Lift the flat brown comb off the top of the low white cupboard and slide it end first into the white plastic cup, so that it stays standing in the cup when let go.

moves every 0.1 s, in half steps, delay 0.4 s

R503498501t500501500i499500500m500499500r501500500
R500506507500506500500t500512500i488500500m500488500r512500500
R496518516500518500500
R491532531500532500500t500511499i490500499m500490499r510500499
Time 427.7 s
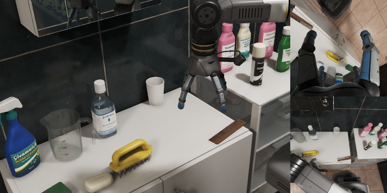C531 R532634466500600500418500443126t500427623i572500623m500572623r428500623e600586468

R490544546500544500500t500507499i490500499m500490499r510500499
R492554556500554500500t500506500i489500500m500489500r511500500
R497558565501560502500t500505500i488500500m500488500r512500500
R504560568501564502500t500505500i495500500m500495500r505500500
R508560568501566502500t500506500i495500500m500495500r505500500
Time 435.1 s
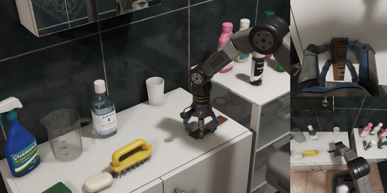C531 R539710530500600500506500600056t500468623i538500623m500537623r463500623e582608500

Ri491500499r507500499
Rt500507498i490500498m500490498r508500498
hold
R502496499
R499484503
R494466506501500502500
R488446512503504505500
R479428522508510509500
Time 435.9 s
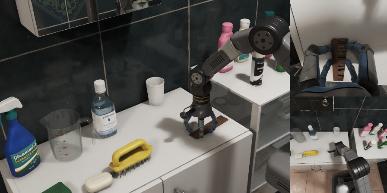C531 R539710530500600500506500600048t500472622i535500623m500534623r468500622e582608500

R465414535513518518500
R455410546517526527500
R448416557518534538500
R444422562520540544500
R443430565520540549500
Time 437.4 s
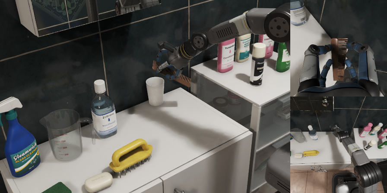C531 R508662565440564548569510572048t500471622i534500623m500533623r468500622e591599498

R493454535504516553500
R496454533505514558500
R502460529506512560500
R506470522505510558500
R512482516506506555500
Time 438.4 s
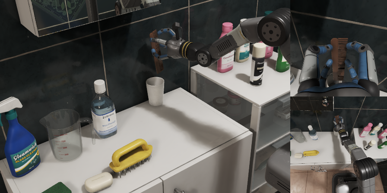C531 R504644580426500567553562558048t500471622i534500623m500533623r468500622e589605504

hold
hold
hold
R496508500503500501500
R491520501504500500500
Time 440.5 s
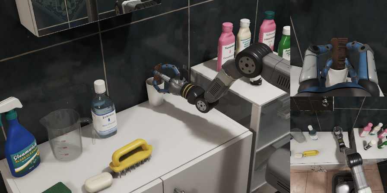C531 R505679581428484567541568561048t500471622i534500623m500533623r468500622e578634514

R514488489t500481501i514500501m500515501r485500501
R520482483i512500500m500513500r487500500
R526476477
R534470468
R543464460
R552458454
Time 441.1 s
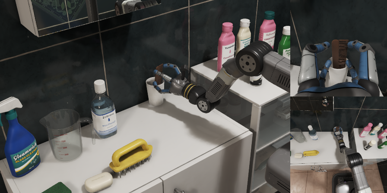C531 R506678579427484567541568560068t500459624i541500624m500540624r460500623e578632514

R554456453
R548462456
R537470465
R522482482
R509490495
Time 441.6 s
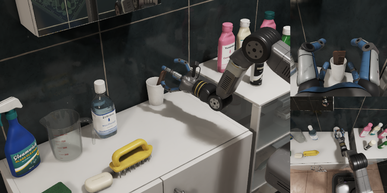C531 R516670570427484567541568560082t500452624i547500623m500548623r453500623e582619510

hold
hold
R503498498
hold
hold
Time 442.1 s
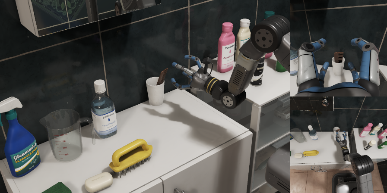C531 R524664563427484567541568560082t500452624i547500623m500548623r452500623e586610507

hold
hold
hold
hold
hold
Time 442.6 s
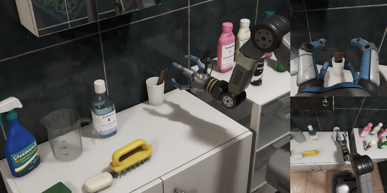C531 R524664562427484567541568561082t500452624i547500623m500548623r452500623e586610507

hold
hold
hold
hold
hold
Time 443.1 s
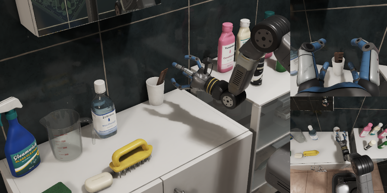C531 R524664563427484567541568561082t500452624i547500623m500548623r452500623e586610507

done
